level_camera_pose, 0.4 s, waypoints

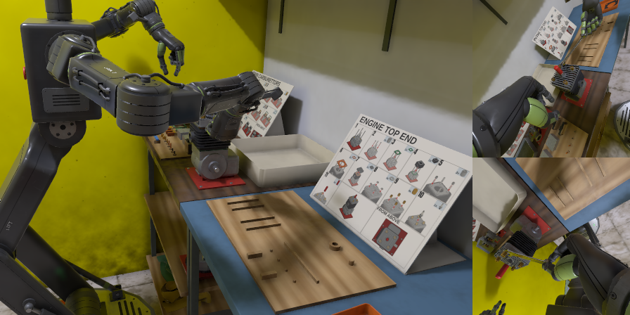R -43 303 1091, -49 11 87, 6 99 -9, 0, tips 21 39 124, 17 48 124, 6 46 62, -11 43 55, -22 42 51. L -209 217 1371, 0 100 1, -96 0 29, 10, tips 15 -29 124, 15 -65 126, 6 -44 74, -10 -40 66, -22 -39 60. Base. Camera 559, 2 35 94, 100 -4 0
R489576523451511587506599491000t500500500i500500500m500500500r500500500l500500500 L448554593500600501404500529010t500500500i500500500m500500500r500500500l500500500 B500500500

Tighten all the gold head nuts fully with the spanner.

R503576523427511568509599493000t503541474i508466478l501501499 Lm500501499r500501499
